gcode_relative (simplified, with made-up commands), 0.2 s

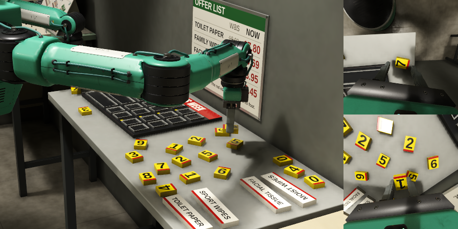R 563 -525 81, 0 1 -100, 77 64 1, 33. L 540 178 48, 0 0 -100, 51 86 0, 60. Base. Camera -607 -1459 695, 66 66 -37, 71 -70 2

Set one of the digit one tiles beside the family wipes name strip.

T1 G91 G1 X19.4 Y55.2 Z1.8 A-0.1 B0.0 C5.0 S23.9
